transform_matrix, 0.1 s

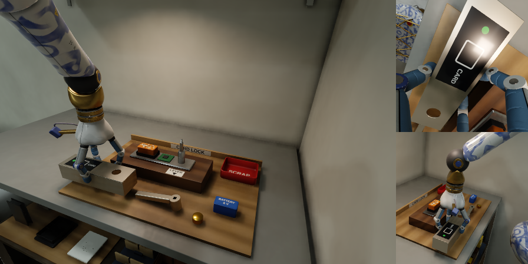R 483 158 62, 1 0 -100, 99 -15 1, 60, tips 0 -51 147, 27 17 145, -27 17 145. Camera 56 -186 411, 89 15 -43, 19 -98 4
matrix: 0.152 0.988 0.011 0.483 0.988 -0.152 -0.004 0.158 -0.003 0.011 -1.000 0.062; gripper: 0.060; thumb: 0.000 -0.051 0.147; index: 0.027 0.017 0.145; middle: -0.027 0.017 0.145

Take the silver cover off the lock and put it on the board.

matrix: 0.151 0.988 0.009 0.482 0.989 -0.151 0.000 0.160 0.001 0.009 -1.000 0.046; gripper: 0.045; thumb: 0.000 -0.032 0.144; index: 0.026 0.005 0.143; middle: -0.026 0.005 0.143
